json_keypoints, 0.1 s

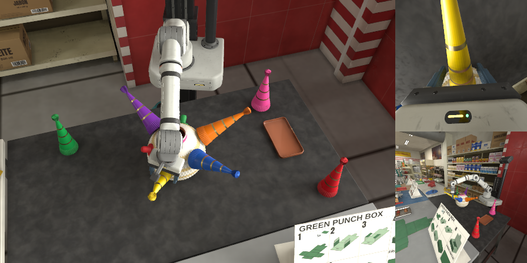R 742 23 166, -6 -14 -99, -23 -96 15, 74. Base. Camera 1399 169 1290, -61 -3 -79, -7 100 1
{"arm": {"points": [749.1, 39.9, 284.5, 753.1, 68.1, 158.8, 731.0, -22.3, 173.0]}, "base": [0.0, 0.0, 0.000]}

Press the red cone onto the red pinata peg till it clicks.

{"arm": {"points": [750.6, 44.9, 313.1, 755.9, 77.8, 186.6, 731.4, -22.1, 202.4]}}
